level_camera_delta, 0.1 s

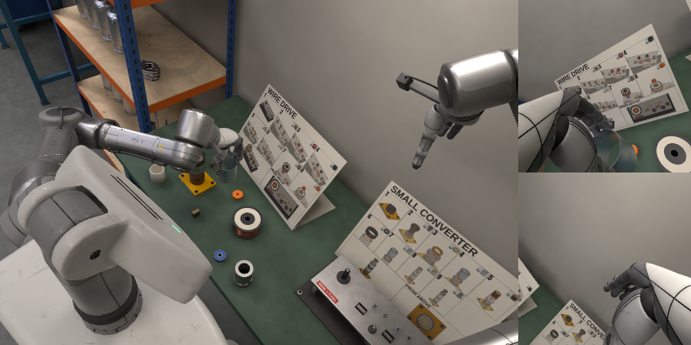R 373 482 517, 0 100 0, 63 0 77, 104, tips 9 -10 133, 25 112 135, 7 113 135, -11 113 131. L -15 796 712, 0 100 0, -60 0 -80, 49, tips 13 -15 134, 26 -79 135, 7 -80 135, -11 -46 60. Base. Camera 1048, 7 75 65, 100 -9 0

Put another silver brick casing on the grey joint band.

R500500500500500500500 L461512537500500500485t499481497i499509498m500509498r500500500 B500500500
